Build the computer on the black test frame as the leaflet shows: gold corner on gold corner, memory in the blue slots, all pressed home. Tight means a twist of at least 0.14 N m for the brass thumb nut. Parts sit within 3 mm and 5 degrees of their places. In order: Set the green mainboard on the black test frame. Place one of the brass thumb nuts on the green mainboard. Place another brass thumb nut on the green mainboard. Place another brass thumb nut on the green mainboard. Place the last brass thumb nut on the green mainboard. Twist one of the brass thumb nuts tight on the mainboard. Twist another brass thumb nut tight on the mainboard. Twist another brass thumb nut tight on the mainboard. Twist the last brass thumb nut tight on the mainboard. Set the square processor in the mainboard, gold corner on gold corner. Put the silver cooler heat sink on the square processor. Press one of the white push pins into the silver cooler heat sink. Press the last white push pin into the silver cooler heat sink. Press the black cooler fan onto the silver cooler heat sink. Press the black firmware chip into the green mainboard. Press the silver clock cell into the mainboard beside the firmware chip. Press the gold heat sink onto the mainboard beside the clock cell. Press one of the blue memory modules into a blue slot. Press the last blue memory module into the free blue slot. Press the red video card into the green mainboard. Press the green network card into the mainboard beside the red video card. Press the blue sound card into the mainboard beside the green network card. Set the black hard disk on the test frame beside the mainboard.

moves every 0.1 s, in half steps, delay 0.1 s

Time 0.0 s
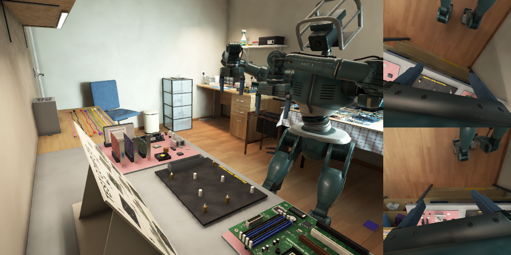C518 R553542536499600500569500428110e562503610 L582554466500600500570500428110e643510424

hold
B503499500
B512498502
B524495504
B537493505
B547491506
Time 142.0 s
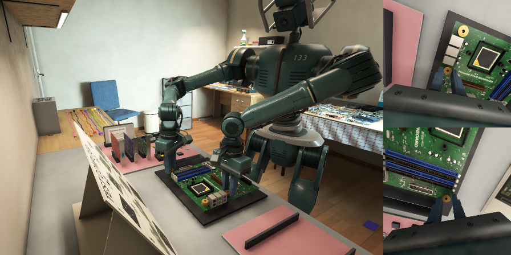C518 R481597429500600500462500407023e484533503 L529596394500600500449500586019e594507379

R501500502500566500500 L500500496502606499510
R501500502500612500500 L500500500502522499504
R503500501500624500500e503510501 L500500504500432500500e495488504
R503500501500624500500 L498500505498388501500
R504500500498624501500 L497500503500380500500
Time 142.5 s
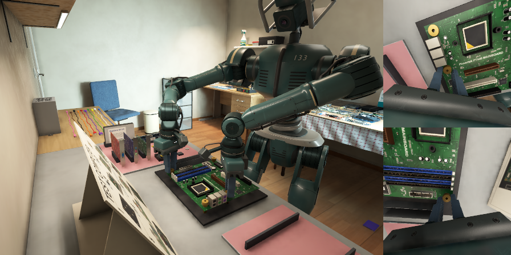C518 R481597430500600500425500434018e484534504 L529596394500600500487500599023e595508379

R504500498498624501500 L497500503500378500500
R506500498500624500500 L497500503500378500500
R505500496500622500500 L495500504500380500500
R505500496500622500500 L496500500497396499490e491484510
R504498494500622500500 L499500498500478500500
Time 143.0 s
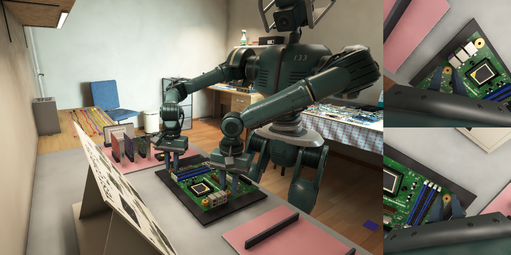C518 R482597430500600500408500539018e485537504 L528596395500600501406500533023e593506380

R504498494500604500510 L504500498500566500500
R501498497500522500504 L506500498500612500500
R498500501498432501500 L503500497500620500500
R495500504500388500500 L503500497502622499500
R497500503500380500500 L502500495502622499500
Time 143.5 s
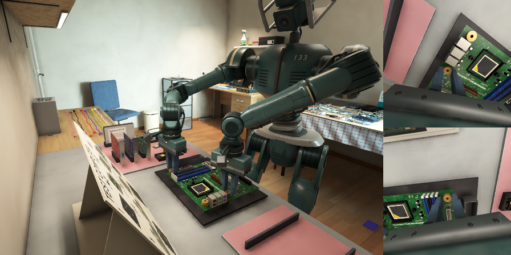C518 R483597429500600500431500573022e486539504 L529596394500600500431500572019e594506379

R496500502500380500500 L500500496503622501500
R494502502500378500500 L500500496501604502510e503504497
R493500499500378500500 L500500500500522500504
R495500498500380500500 L500500504500434500500
R497500497500380500500 L500500504500388500500
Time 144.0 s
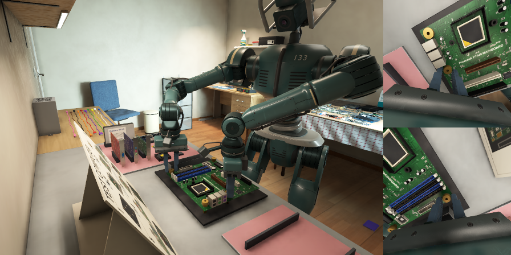C518 R481597430500600500404500471022e484535504 L529596393500600500506500600028e595508378

R497500497500378500500 L500500504500378500500
R497500497500378500500 L497500503500378500500e489486509
R498500496499394498488 L495500504500380500500
R500500500499472498500 L494500502498378501500
R500500500500556500500 L496500502498394501490
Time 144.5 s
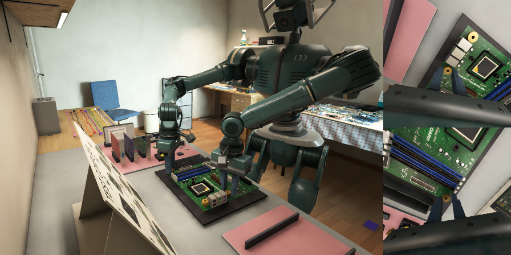C518 R481597429500600500480500402021e483532503 L528596394500600500415500553023e593505380

R501500502501600502500 L500500500500468500500
R501498502499608503500 L502500499502548499500
R503498501498608501491 L504500498502588499500
R503498501498608501500 L504500498500598500500
R504498498500608500500 L504500498500598500500
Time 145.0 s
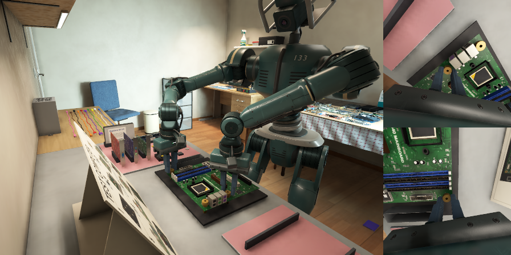C518 R481597430500600500418500443018e484534504 L528596394500600500411499545019e593506380

R504498498500608500500 L503500497500598500500
R504498498498608501500 L503500497500598500500
R504498498500608500500 L501500497500592500500
R506498498500608500500 L501500497500566500500
R506498498500602500500 L499500498500538500500
